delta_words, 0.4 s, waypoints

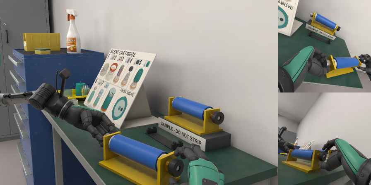R 83 285 573, -30 24 92, 33 -88 34, 43, tips 15 17 124, 24 76 126, 7 76 126, -10 40 65, -22 40 58. L -89 283 754, 56 50 -66, -69 -17 -71, 24, tips 15 -25 124, 21 -64 126, 4 -64 125, -12 -58 122, -27 -60 109. Base. Camera 342, 0 20 98, 100 0 0

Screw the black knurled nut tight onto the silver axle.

R left 1 away 2 tipaway 5 ccw 1 tipright 5 open 1t499499500i500501499m500501500r500500501l501499501 L right 0 tipaway 0 close 15t503471490i498521492m500508497r500500500l500500500 B500500500
